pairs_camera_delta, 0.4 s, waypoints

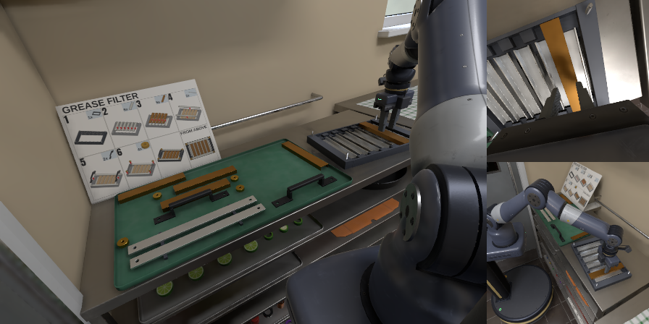R 503 -125 798, 10 85 52, 95 -25 21, 33. Base. Camera 417, -10 -85 -52

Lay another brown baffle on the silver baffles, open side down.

position x=-88 y=+1 z=-27 rotation rx=+1.1 ry=+9.1 rz=+5.5 grip=+8 | base forward=+0 left=+0 turn_left=+0.0
